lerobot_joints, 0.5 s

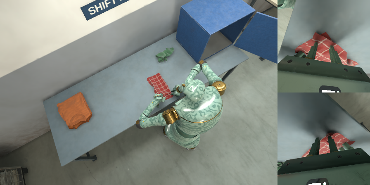R joints 86 21 -105 134 65 -92 102, 349 14 17, 32 35 -88, -71 70 1, 28. L joints 36 51 -49 142 78 -98 43, 365 138 17, 25 -37 -90, 84 54 1, 39. Torso joints 244. Base. Camera -107 479 1547, 39 -9 -92, -47 -87 -11
{"right_j1.pos": 86.1, "right_j2.pos": 21.0, "right_j3.pos": -104.8, "right_j4.pos": 134.0, "right_j5.pos": 65.3, "right_j6.pos": -91.7, "right_j7.pos": 102.1, "right_grip.pos": 25, "left_j1.pos": 36.4, "left_j2.pos": 51.4, "left_j3.pos": -48.6, "left_j4.pos": 142.2, "left_j5.pos": 77.8, "left_j6.pos": -97.5, "left_j7.pos": 42.9, "left_grip.pos": 35, "t1.pos": 243.5, "forward.pos": 0.0, "left.pos": 0.0, "turn_left.pos": 0.0}

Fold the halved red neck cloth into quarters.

{"right_j1.pos": 86.1, "right_j2.pos": 21.4, "right_j3.pos": -105.0, "right_j4.pos": 135.0, "right_j5.pos": 65.2, "right_j6.pos": -92.3, "right_j7.pos": 102.8, "right_grip.pos": 29, "left_j1.pos": 35.5, "left_j2.pos": 52.9, "left_j3.pos": -48.3, "left_j4.pos": 143.3, "left_j5.pos": 78.0, "left_j6.pos": -96.8, "left_j7.pos": 42.9, "left_grip.pos": 42, "t1.pos": 243.4, "forward.pos": 0.0, "left.pos": 0.1, "turn_left.pos": 0.0}
